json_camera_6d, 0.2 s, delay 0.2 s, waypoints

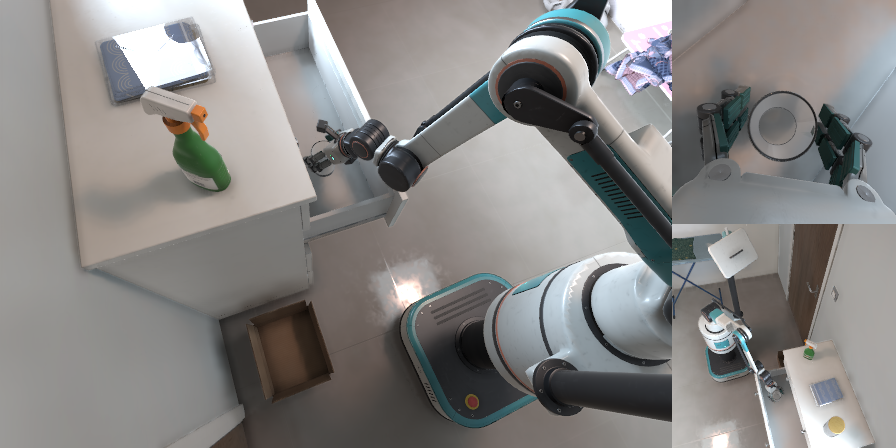R -44 -211 1047, -48 -6 87, 64 -71 30, 92. Camera 1525, 5 -36 -93
{"arm": {"position": [-0.044, -0.211, 1.047], "rotation": [-0.599, -0.704, -0.381, 0.638, -0.708, 0.304], "gripper": 0.092}}

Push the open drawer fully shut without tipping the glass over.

{"arm": {"position": [-0.044, -0.212, 1.047], "rotation": [-0.604, -0.700, -0.382, 0.632, -0.712, 0.305], "gripper": 0.099}}
